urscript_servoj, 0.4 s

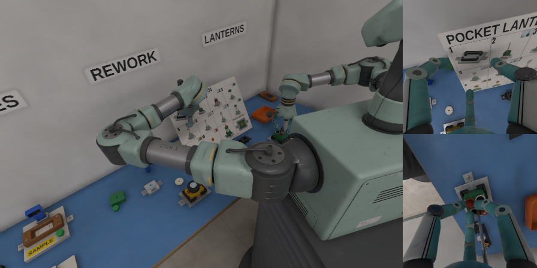R joints 87 31 -99 102 -124 97 -112, 484 -126 78, 0 0 -100, 91 -42 0, 17, tips 0 -17 146, 15 9 146, -13 8 146. L joints 90 62 -83 124 -158 102 -20, 551 329 244, 65 14 -74, 52 -80 30, 87, tips 0 52 147, 45 -25 147, -45 -26 147. Torso joints 362. Base. Camera -199 376 717, 77 -12 -63, -23 -97 -10
servoj([1.5184, 0.5355, -1.7221, 1.7873, -2.1689, 1.6915, -1.9575]) # right
rq_move(225) # right
set_thumb([0.000, -0.017, 0.146]) # right
set_index([0.015, 0.009, 0.146]) # right
set_middle([-0.013, 0.008, 0.146]) # right
servoj([1.5758, 1.0804, -1.4453, 2.1689, -2.7589, 1.7810, -0.3542]) # left
rq_move(99) # left
set_thumb([0.000, 0.052, 0.147]) # left
set_index([0.045, -0.025, 0.147]) # left
set_middle([-0.045, -0.026, 0.147]) # left
set_torso([0.362])
set_base([0.000, 0.000, 0.0000])

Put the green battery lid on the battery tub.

servoj([1.5573, 0.5394, -1.7129, 1.7997, -2.1439, 1.7200, -1.9673]) # right
rq_move(174) # right
set_thumb([0.000, -0.034, 0.147]) # right
set_index([0.030, 0.017, 0.147]) # right
set_middle([-0.029, 0.017, 0.146]) # right
servoj([1.5637, 1.1200, -1.4537, 2.1876, -2.7795, 1.7848, -0.3422]) # left
rq_move(98) # left
set_index([0.045, -0.026, 0.147]) # left
set_middle([-0.045, -0.026, 0.146]) # left
set_base([0.000, 0.000, -0.0006])
